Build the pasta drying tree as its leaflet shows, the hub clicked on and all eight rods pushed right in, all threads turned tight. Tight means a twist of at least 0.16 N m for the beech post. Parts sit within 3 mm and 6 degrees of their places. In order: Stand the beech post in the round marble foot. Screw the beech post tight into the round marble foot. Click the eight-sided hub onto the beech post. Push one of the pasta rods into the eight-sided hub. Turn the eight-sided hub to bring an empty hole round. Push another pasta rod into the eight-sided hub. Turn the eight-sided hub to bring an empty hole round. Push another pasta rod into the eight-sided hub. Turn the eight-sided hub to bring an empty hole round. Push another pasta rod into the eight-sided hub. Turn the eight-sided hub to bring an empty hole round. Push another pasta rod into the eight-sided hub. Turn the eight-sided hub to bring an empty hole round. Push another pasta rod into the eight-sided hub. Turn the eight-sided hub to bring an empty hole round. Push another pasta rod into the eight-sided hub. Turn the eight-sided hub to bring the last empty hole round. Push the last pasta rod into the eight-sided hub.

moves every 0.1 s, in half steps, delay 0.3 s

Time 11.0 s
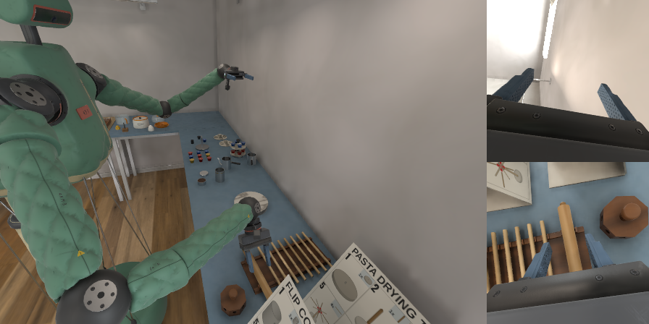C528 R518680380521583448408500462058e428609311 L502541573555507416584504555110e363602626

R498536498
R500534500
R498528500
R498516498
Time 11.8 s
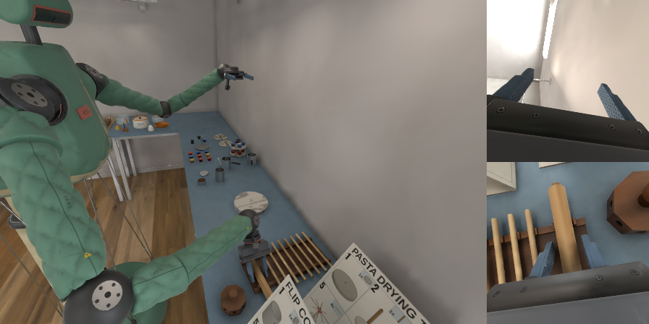C528 R518694380521583449408500462045e427615314 L502541573555507416584504555110e363602626

R498498498500500500460
R498498500500500500473
hold
hold
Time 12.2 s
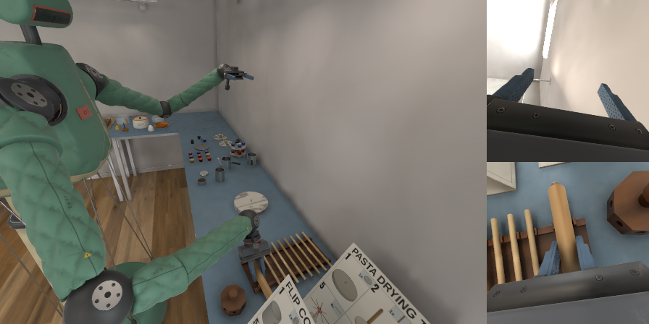C528 R518694379521583449408500462027e427615314 L502541573555507416584504555110e363602626

hold
R500478498 L501506482505504503495
R498458500 L504518463510508508486
R499444504502494498500 L508530444515510514500
R498438511506486497500 L510538429517514517489
R500446522509476496500 L512546417522516519500
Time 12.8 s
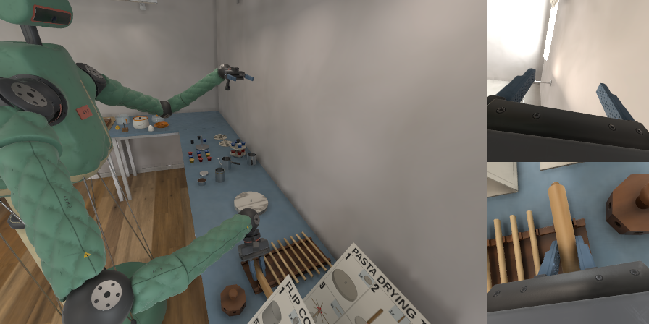C528 R518691380521583449408500462027e427614314 L502543571553510416585504553097e364601626

R500460533512470498500 L513548412524518518489
R499464539511466496500 L513550412524518520500
R498466543513466496500 L513550412524518522489
R494468544513466496500 L511550415524518522500
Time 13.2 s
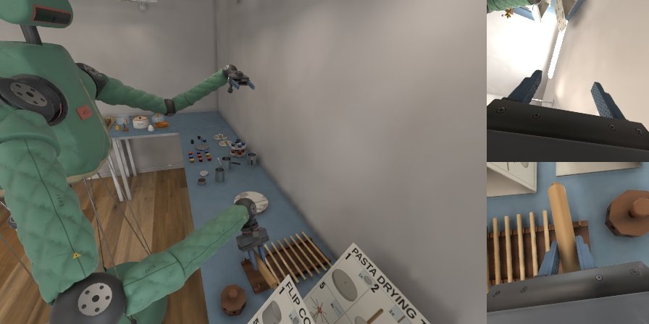C528 R518680384529585456414504450027e427609309 L505553555541528413589509545076e372597624

R494468546513464496500 L511550415524518520489
R494470548513464496500 L510548417524516520500
R494470548511466494500 L510548419524516520500
R495470550511468492500 L510548421526516520500
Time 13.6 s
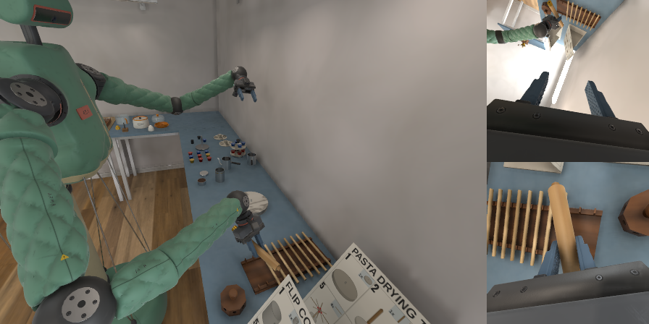C528 R518673393541587474430512429027e425605305 L509565536522549416593517534054e386593618

R493468552510466488500 L510548419526516520500
R493468550508468486500 L509548423524516520500
R493468550507468484500 L507550426524516520497
R493468552507466484500 L507550426526516520500
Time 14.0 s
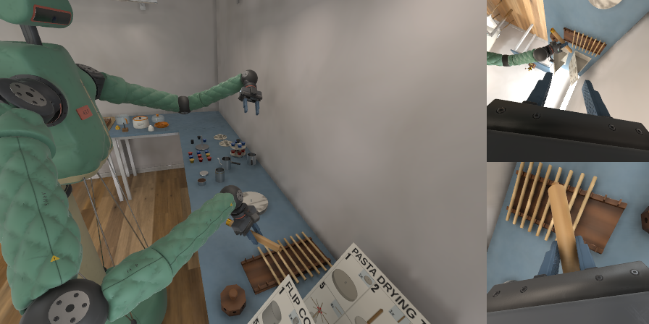C528 R517667404550586493452522415027e424602301 L512576517503566425593526526052e402589609

R491468554508466486500 L503550428526516518500
R491468554508468486500 L499550437523514516500
R491468554507468484500 L494548446519512515500e550488436
R491468554507468482500 L489540461512508508500
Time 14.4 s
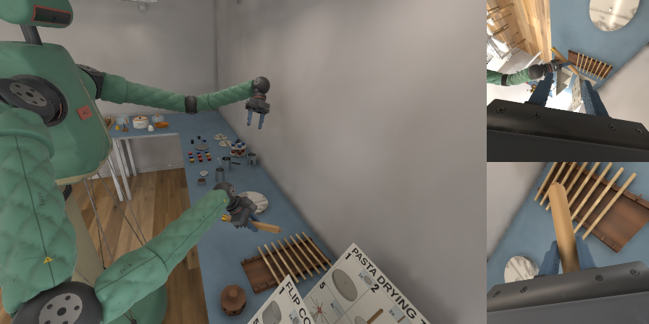C528 R516661415559580512477530407027e422600299 L515588500482578440591536520049e417585595

R491466554507470481500 L486530478
R489466555506472479500 L491514494500500500500
R489466555506472477500
R491468554506472475500
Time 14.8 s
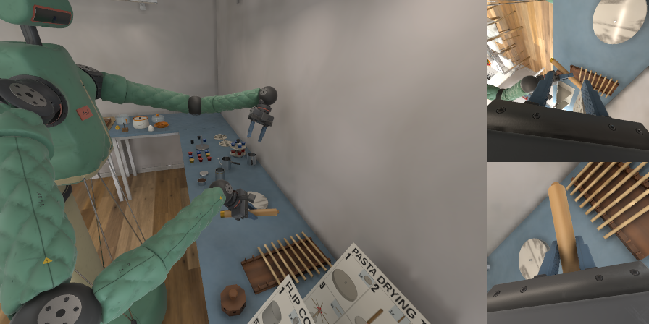C528 R515656426563572529501536407027e423599299 L514598489471582451589542518049e426583584

R491468552506472475500
R489468553506472475500
R489468553506472477500
R487466555506474475500
